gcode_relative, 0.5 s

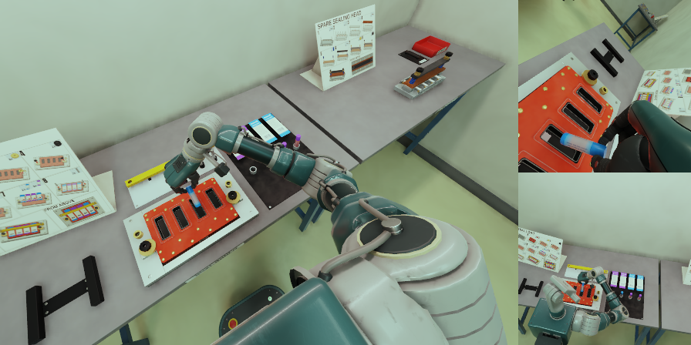R 489 -3 995, 14 1 -99, -10 100 0, 6, tips 15 31 124, 16 59 126, 7 45 63, -10 43 56, -22 42 50. Base. Head -30 56. Camera 115 -39 1541, 48 -28 -83, -50 -87 0

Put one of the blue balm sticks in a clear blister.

G91 G1 X-8.6 Y98.5 Z-16.5 A-1.6 B18.3 C-0.2 S0.0
